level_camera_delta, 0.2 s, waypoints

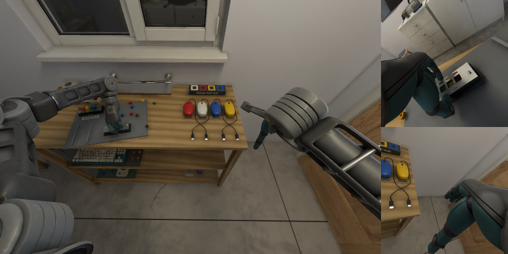R 244 389 267, 0 100 0, 65 0 76, 96, tips 15 -12 123, 21 106 124, 4 106 125, -13 107 122. L -379 601 451, 4 100 -2, -18 2 98, 21, tips 17 -21 107, 17 -71 108, 6 -44 64, -10 -42 57. Camera 625, 0 80 61, 100 0 0

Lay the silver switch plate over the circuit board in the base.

R500500500500500500500 L500499500499501500502t500502500i500498500m500500500r500501501
